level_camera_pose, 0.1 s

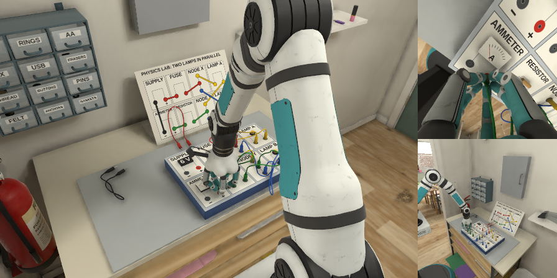R 46 726 655, 0 100 0, 93 0 36, 10, tips 0 -18 146, 17 -5 149, 8 10 146, -6 6 143, -17 -6 148. Base. Camera 811, 1 63 77, 100 -1 0
R511682414500600500593500536010t500500500i500500500m500500500r500500500l500500500 B500500500

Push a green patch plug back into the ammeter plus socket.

R511683414500600500593500535025t500491499i508497500m504507500r495507500l494499499
